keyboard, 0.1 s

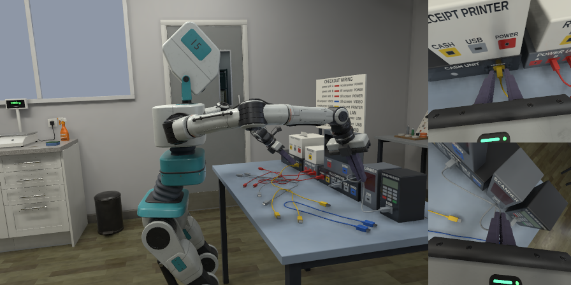R 518 312 1035, 43 89 15, 67 -21 -71, 3. L 430 388 1663, 70 70 12, 18 0 -98, 25. Base. Camera 444, -1 15 99, 100 5 0

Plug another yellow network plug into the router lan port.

R> x3 L> a14 r12 s13 e3
